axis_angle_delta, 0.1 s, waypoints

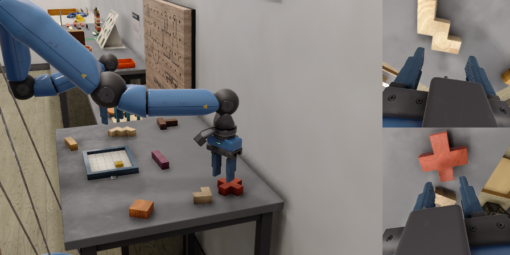R 631 -344 67, 0 0 -100, 46 -89 0, 42. L 391 233 71, 0 0 -100, -85 -53 0, 69. Base. Camera 192 -1384 653, 29 89 -36, 95 -31 0

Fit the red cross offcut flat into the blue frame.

right position: 0.1 0.0 -3.3
left position: 0.0 0.0 0.0; rotation: -0.19 0.43 0.88 0.4
base: 0.0 0.0 0.0
